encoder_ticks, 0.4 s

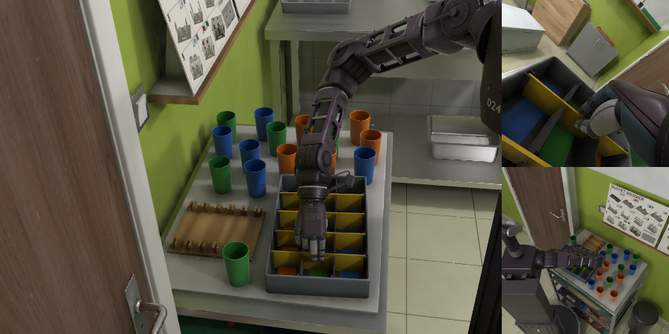R joints 29 58 -67 101 77 -26 -31, 406 -160 60, 6 11 -99, 53 84 12, 1, tips 12 31 104, 19 44 106, 5 45 105, -8 32 50, -17 33 46. Torso joints 850. Base. Camera 853 617 934, -30 -76 -58, -91 42 -7
2380,2708,1286,3194,2919,1758,1697,1,12,31,104,19,44,106,5,45,105,-8,32,50,-17,33,46,850,0,0,2048

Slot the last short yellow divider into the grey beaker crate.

2392,2782,1305,3272,2940,1733,1717,65,12,-3,104,19,80,105,5,77,106,-8,33,53,-18,33,49,850,0,0,2048
